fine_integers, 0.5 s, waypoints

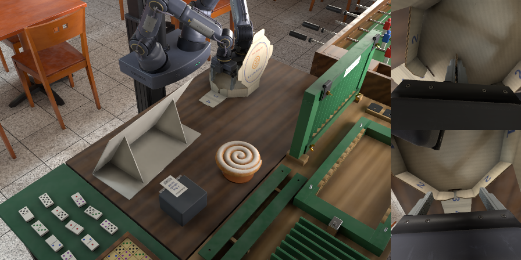R 469 -99 58, 0 0 -100, 100 1 0, 101. L 463 41 28, -1 0 -100, -47 -88 0, 2. Base. Camera 1296 -1232 1046, -49 55 -68, 75 66 0
46919,-9911,5836,22103,22307,-21,10084,46328,4145,2778,30463,-7610,-189,219,0,0,0

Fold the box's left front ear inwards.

46761,-9980,4938,22182,22204,-1,10111,45073,7371,2720,28537,-13069,58,0,-6,6,-2
